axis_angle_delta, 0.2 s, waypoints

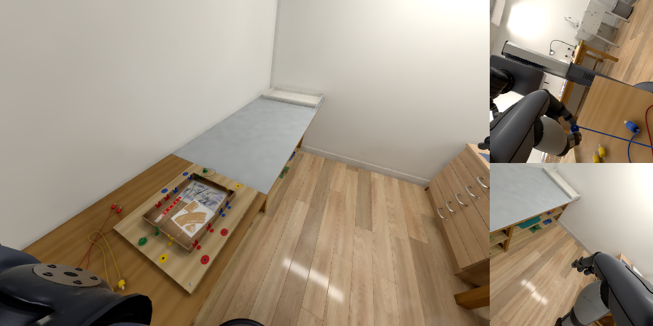R 460 -309 1279, 0 0 -100, 100 0 0, 96, tips 15 -12 123, 21 106 124, 4 106 125, -13 107 122, -28 104 102. L 48 523 918, 27 -54 -79, 52 78 -36, 4, tips 15 -34 124, 16 -60 125, 7 -45 63, -10 -43 56, -22 -42 51. Base. Head 20 40. Camera 130 29 1445, 72 26 -64, 34 -94 0

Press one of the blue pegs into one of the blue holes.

right position: 0.0 0.0 0.0
left position: 6.8 1.2 0.3; rotation: -0.10 0.36 0.93 17.2; gripper: 0.0; thumb: 0.2 -1.3 -0.4; index: 0.3 1.4 -0.5; middle: 0.0 0.0 0.0; ring: 0.0 0.0 0.0; little: 0.0 0.0 0.0
base: 0.0 0.0 -0.1
head: -0.4 0.0
